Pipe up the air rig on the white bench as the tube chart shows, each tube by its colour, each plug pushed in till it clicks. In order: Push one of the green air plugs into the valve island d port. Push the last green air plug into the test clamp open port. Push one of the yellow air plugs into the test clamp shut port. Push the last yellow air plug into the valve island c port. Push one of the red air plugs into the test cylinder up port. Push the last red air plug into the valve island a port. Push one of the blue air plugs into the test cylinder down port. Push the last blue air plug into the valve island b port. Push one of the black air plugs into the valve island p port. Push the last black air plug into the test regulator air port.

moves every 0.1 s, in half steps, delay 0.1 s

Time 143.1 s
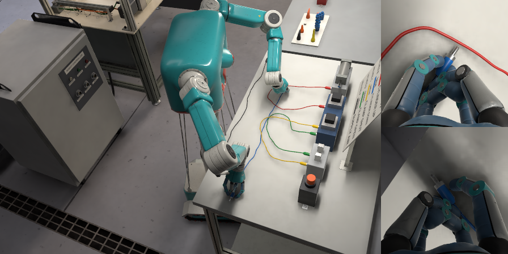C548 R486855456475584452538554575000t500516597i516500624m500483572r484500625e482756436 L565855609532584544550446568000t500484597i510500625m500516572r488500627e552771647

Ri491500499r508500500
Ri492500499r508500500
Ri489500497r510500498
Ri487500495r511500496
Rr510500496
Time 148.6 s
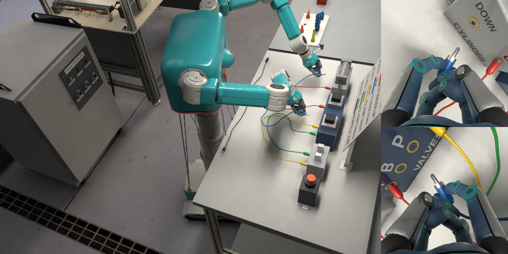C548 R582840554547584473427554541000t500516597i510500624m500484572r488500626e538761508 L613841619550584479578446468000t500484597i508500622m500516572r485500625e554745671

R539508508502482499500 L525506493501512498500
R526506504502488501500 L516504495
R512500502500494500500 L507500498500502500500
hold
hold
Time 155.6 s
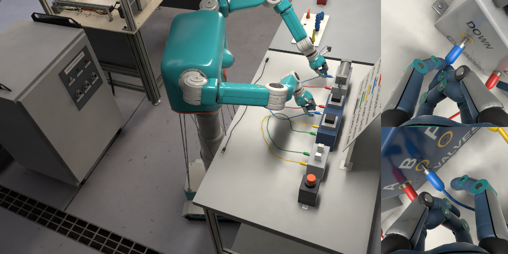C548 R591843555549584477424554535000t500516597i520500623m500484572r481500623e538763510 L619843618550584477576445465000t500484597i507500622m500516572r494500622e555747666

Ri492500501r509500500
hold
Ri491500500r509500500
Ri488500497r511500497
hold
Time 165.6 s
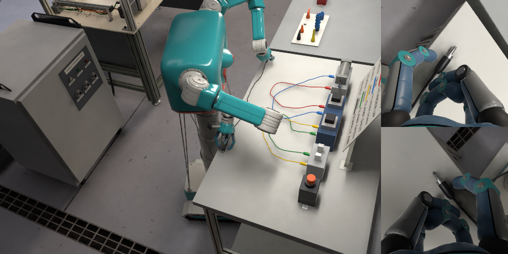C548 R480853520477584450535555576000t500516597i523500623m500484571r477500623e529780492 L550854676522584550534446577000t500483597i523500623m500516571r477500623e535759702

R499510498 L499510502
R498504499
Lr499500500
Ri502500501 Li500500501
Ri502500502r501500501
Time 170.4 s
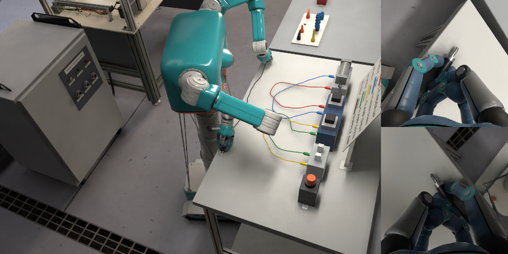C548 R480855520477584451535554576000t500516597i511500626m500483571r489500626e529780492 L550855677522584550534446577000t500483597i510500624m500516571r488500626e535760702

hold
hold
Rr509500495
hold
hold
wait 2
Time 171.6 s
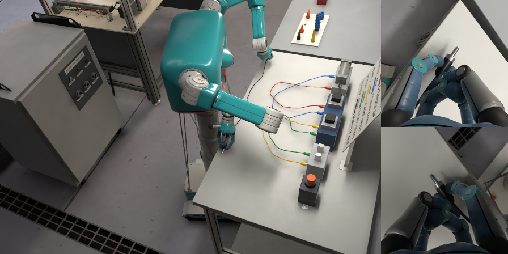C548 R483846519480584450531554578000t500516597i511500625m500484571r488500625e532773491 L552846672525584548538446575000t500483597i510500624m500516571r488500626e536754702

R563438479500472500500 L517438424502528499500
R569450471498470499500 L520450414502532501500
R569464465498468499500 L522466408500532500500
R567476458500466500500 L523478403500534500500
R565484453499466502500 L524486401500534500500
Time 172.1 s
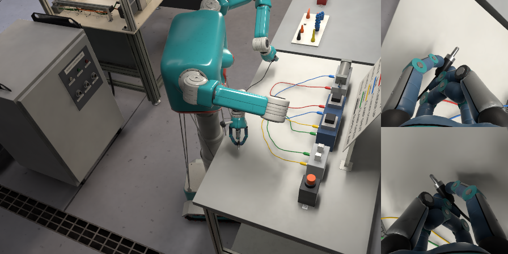C548 R502835510495584446507554584000t500517597i511500625m500484571r488500625e535753485 L558835648538584539558445560000t500484597i510500624m500516571r488500626e546752688

R562490448498466499500 L525490399500536500500
R561492445498466499500 L524490401500536500500
R555492442500466500500 L524492401500536500500
R552494439500466500500 L524494401500536500500
R544496438500464500500 L524494401499536498500
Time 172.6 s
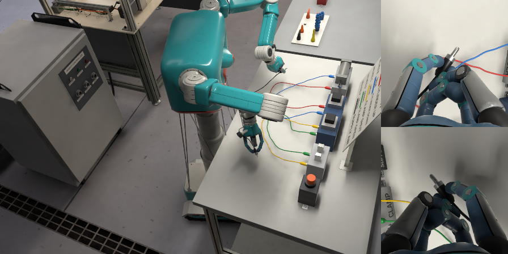C548 R519834495512584447480554582000t500516597i511500625m500484571r488500625e530740473 L566834621548584525575446538000t500483597i510500624m500516571r488500626e554753669

R539496441500464500500e455478436 L524494401499536498500e513496431
R530496442500466500500e440494421 L523496403500534500500e510494432
R524498442501466498500e431500418 L524498401500536500500e507494435
R521500444501466498500e430498428 L522500400500536500500e504500440
R516504446500466500500e431496439 L519500403500534500500e500504439
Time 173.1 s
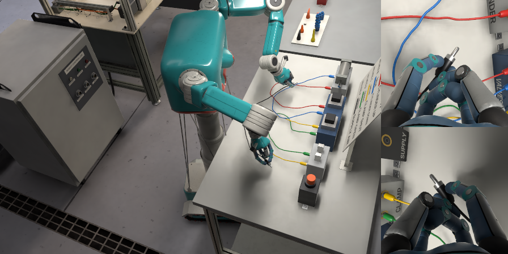C548 R528834479529584454455554571000t500517597i511500625m500484571r488500625e514737454 L573834593554584508583445511000t500484597i510500624m500516571r488500626e557752650

R516504448498466499500e431496445 L513502402500534500500e496506436
R515506450500466500500e429498451 L508506398498534499500e495508436
R518510453501466498500e433498459 L504508399498532499500
R522512455501466498500e437502466 L505510401500532500500
R530512457500466500500e444504472 L515512404500532500500
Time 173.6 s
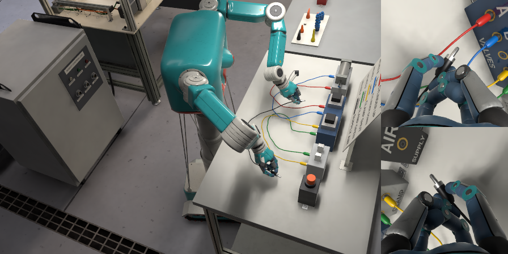C548 R534838466542584466435554553000t500516597i511500625m500484571r488500625e496736442 L576837565553584491583446485000t500483597i510500624m500516571r488500626e555755632

R534514458500468500500e449508476 L527516412500532500500
R538512464500474500500e467512486 L534516431498530499500
R538510470500478500500e481510492 L537512448498524499500
R532506478500484500500 L529508467500516500500
R521504486501490498500 L519504479500512500500
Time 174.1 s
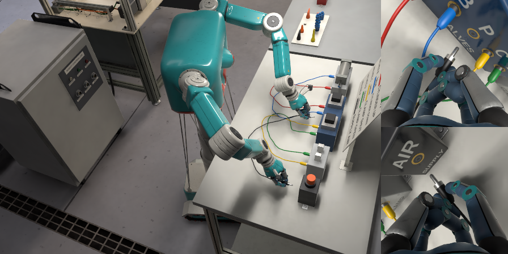C548 R544842457548584476424554537000t500517597i511500625m500484571r488500625e489738438 L585842548550584478577446466000t500484597i510500624m500516571r488500626e550759621

R510500495 L510500488
L502496499499502498500
L498496501
R498496499
L500496500
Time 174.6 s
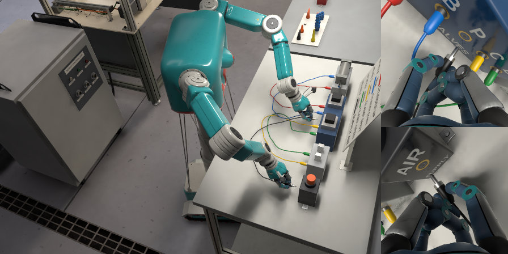C548 R545842456550584477424555536000t500516597i511500625m500484571r488500625e489738438 L586842546550584476575445464000t500483597i510500624m500516571r488500626e550760620

R505496497501500504500 L505494497501500502500
R512494495502500507500 L512494495503500505500
R514492494503500505500 L516494495503500505500
R514492494503500505500e502494501 L516496495501500504500
R512494495e502502501 L510496495
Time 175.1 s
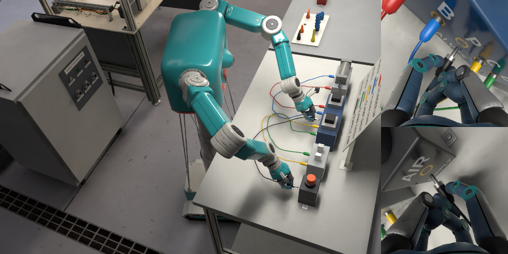C548 R548841455546586479422551537000t500517597i511500625m500484571r488500625e491737439 L589842545547586478577448463000t500484597i510500624m500516571r488500626e549761618

R507496496e500506500 L507496496
R507496496 L509496497502500501500
R510496495 L510496495
R509496497 L508496494
R507496496 L507496496
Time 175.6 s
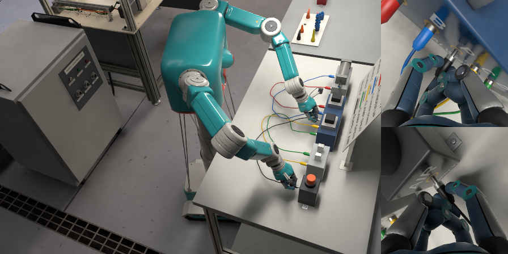C548 R551842454545587479422550537000t500516597i511500625m500484571r488500625e491737439 L592842544546586478578449463000t500483597i510500624m500516571r488500626e548762616

L507496498
hold
hold
Li507500500r494500500
Li508500500r491500500
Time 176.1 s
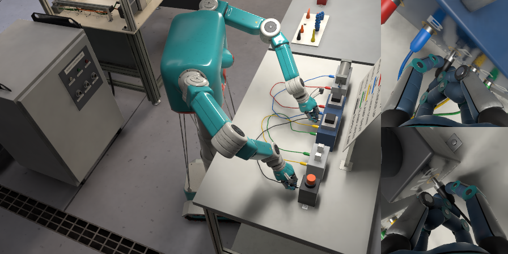C548 R551841453545587479421550537000t500517597i511500625m500484571r488500625e492737439 L592842543546586478578449463000t500484597i510500624m500516571r487500626e548762616

hold
Li509500500r493500500
Li505500500r498500499
R502496499 Lr501500498
Li500500499
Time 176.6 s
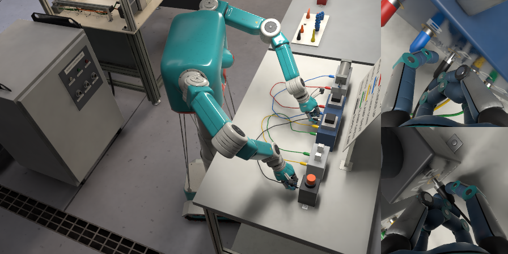C548 R551842453545587479422550537000t500516596i511500625m500484571r488500625e492737439 L593842543546586478578449463000t500483597i520500623m500517570r480500624e548762616

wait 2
Ri506500500r493500500
Ri508500500r492500500
Rr492500499
Ri509500500r492500500
Ri504500499r497500499
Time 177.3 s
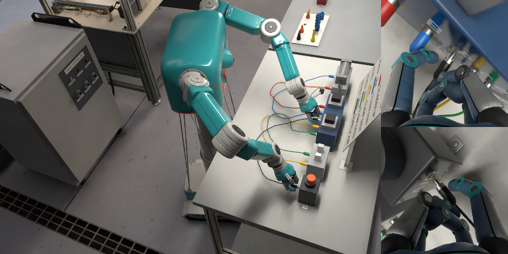C548 R552841453545587479422550537000t500517597i518500624m500483571r481500624e492737439 L593842543546586478578449463000t500483597i519500623m500516571r481500624e548762616

Ri502500499
hold
Rr501500500
hold
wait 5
R486498506499498498500 L488500507499500498500
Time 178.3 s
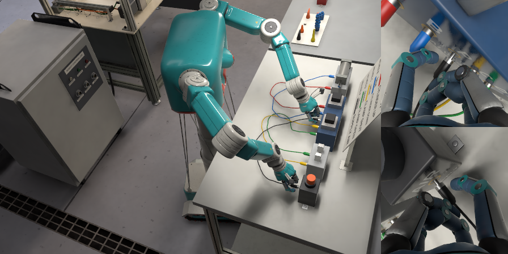C548 R552842453545587479422550537000t500517597i520500624m500483571r480500623e492737439 L593842543546586478578449463000t500483597i519500623m500516571r481500624e548762616

R474502511497498495500 L476502511497498497500
R469502513498500493500 L471502512497496495500
R471502512498500493500 L472502510
R483500507 L483500507499498498500
hold
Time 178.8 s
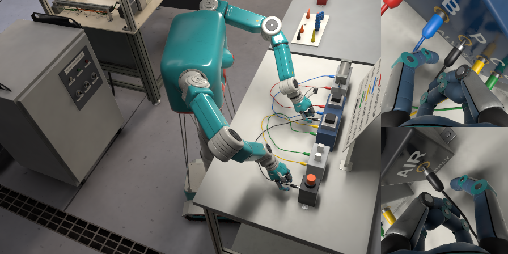C548 R545843456550584477424554535000t500516596i520500624m500484571r480500623e488740437 L587843546549584478577446465000t500483597i519500623m500517570r481500624e549761619

L498498501
hold
Li492500500r508500499
L498496499r509500500
Li492500500r509500499
Li490500499r511500498
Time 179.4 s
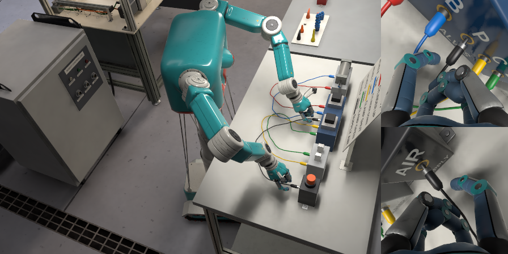C548 R546843456549584477424554535000t500517597i520500624m500483571r480500623e488740438 L587843546549584478577446466000t500483597i514500623m500516571r487500624e549761619

Li491500498
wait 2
Lr503500498
hold
Lm500501507
hold
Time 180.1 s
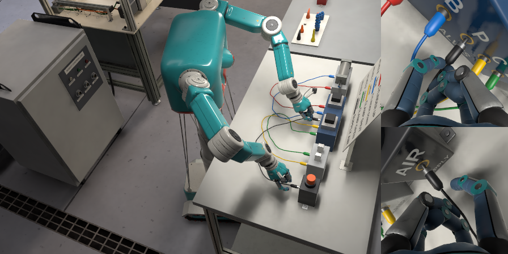C548 R546843456549584478424554535000t500517597i520500624m500484571r480500623e488740438 L587843546549584478577446465000t500483597i507500623m500516571r493500623e549761619

hold
Ri491500500r508500500
hold
Ri491500499r509500499
Ri488500497r511500497
Ri491500497r509500497
Rr507500498
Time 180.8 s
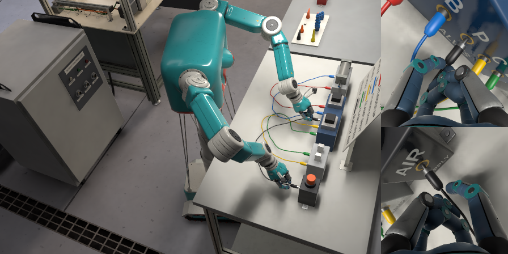C548 R546843456549584478424554535000t500516596i508500623m500484571r491500622e488740438 L587843546549584478577446465000t500483597i507500623m500516571r493500623e549761619

hold
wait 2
R500496500 L501494498
R502496499 L503494497
R505494497m500499507 L508494494i496500498r506500497
R507494496 L514494494i493500497r509500496
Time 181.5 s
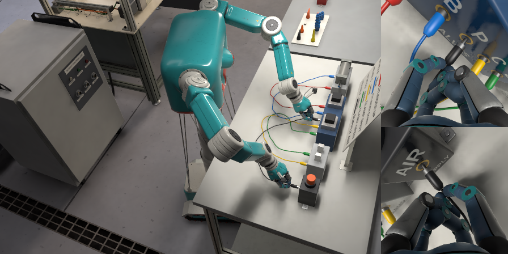C548 R546843456549584478424554535000t500516596i507500622m500484571r493500622e488740438 L587843546549584478577446465000t500483597i507500622m500516571r493500622e549762619

R511494493 L521494494i490500495r512500494
R515496492 L523496492i487500493r514500493
R520496489 L526496491i486500493r515500492
R522498488i496500498r504500498 L530496490i485500492r515500491
R527498487i493500497r507500497 L530498490i485500491r516500489
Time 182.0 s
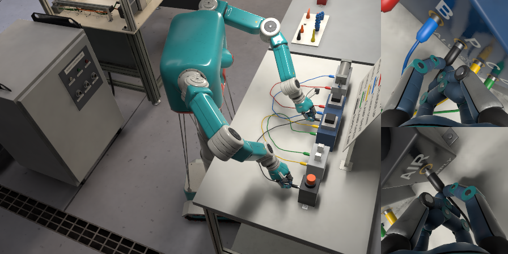C548 R548842455549584478423554535000t500517597i507500622m500484571r493500622e489740438 L590843544549585478577447465000t500483597i508500623m500516571r494500623e548763617

R532496485i490500495r510500495 L535496490
R532498483i487500494r512500494 L535496490i493500496r504500497
R530500484r514500492 Li489500495r506500496
R532500485i486500492 L530496492i487500495r508500496
L518498497i487500495r512500494
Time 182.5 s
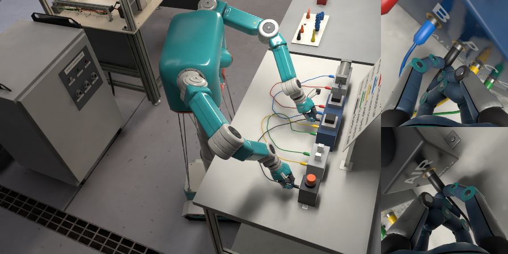C548 R549842455548585478423553535000t500516596i507500623m500484571r493500623e490739439 L591843544548585478577447465000t500483596i509500623m500516571r492500622e547763616

R527498487497500497500 L511498499r513500494
R520498489 L504500501i485500492
R513498491 L499500504
R506498495 L497500503
R501498498 L497500503i495500497r506500497
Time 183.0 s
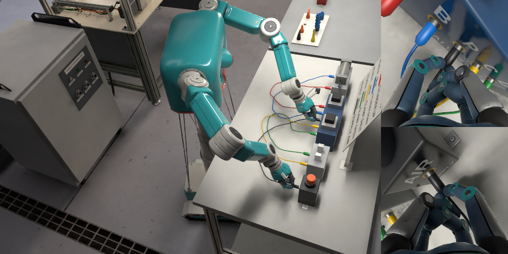C548 R549842455549585478423553535000t500517596i507500623m500484571r493500623e489739438 L590843544549584478577446466000t500483597i507500623m500516571r492500623e548762618

R498498499 Li493500495r510500494
R496498499i494500497r505500497 L498498501i492500494r513500491
Ri492500495r507500496 Li490500493r516500490
R498498499i490500493r510500494 Li487500491r516500489
Ri488500491r512500492 Li484500490
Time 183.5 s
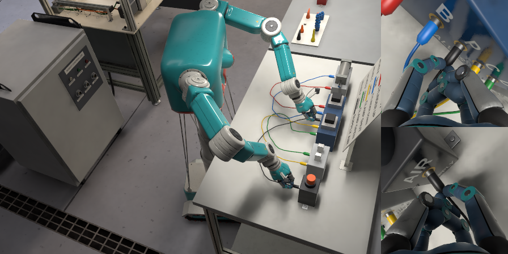C548 R549842455549584477424554535000t500516596i506500622m500484571r493500622e489740438 L590843545549584477577446465000t500483596i507500622m500516571r493500622e549762618

Ri486500490r515500491 Li499500497r501500497
Ri484500490r516500490 Li508500500r492500500
Lr492500500
Li508500500r492500500
Li509500500r492500500
Li511500501r489500501
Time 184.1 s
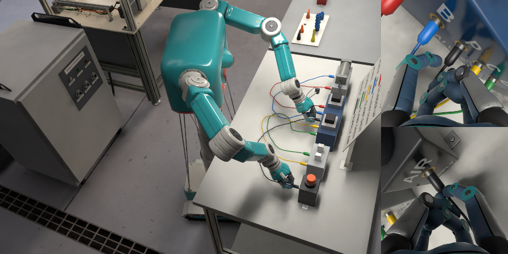C548 R548842455549584477424554535000t500517596i506500622m500484571r494500622e489740438 L590843545549584478577446465000t500483597i515500621m500516571r485500621e549762618

Li508500502r492500502
hold
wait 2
Ri508500500r492500500
hold
Ri508500500r492500500
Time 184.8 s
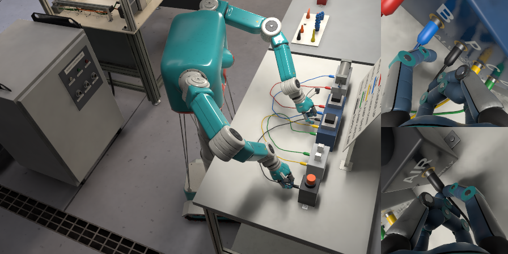C548 R549842455549584477424554535000t500516596i507500621m500484571r492500622e489740438 L590843545549584478577446465000t500483597i523500623m500516570r477500623e549762618

Ri508500499r492500499
Ri510500500r491500500
Ri510500501r490500501
Ri507500502r493500502
hold
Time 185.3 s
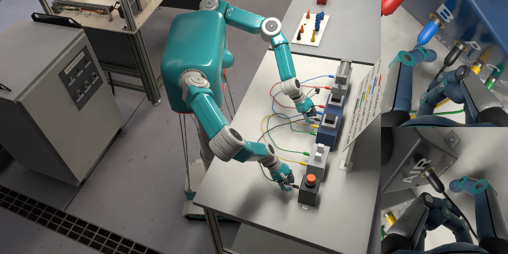C548 R548842455549584477424554535000t500517596i521500622m500484571r479500622e489740438 L590843545549584478577446465000t500483596i523500623m500516571r477500623e549762618

hold
R498484499 L498484499
R496470501 L498472501
R481456500 L488458513e515464519
R463448497 L475448526e522450532
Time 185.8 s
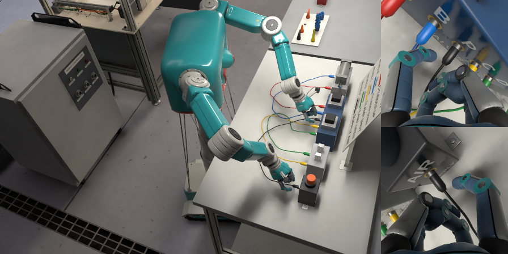C548 R548839455549584477424554535000t500517597i523500623m500484570r477500623e486736437 L589840545549584478577446465000t500483597i523500623m500516570r477500623e550758620

R440450496 L459448544
R420456496 L446454559
R409460495 L440458565
R407464495 L438464567
R409468495 L438466567
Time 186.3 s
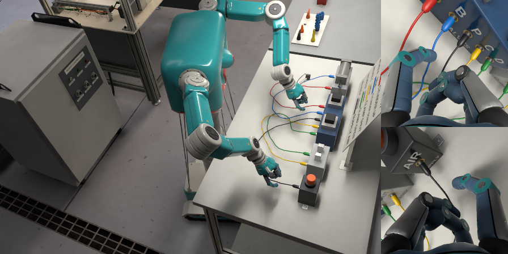C548 R529827453549584477424554535000t500516596i523500623m500484571r477500623e462728435 L577827559550584477576445466000t500483596i523500623m500516570r477500623e556746635

R418470496 L443470562
R438478498 L459478544
R459484496 L473484527
R471486491e445500515 L482488519
R475488494e432520517 L484490518
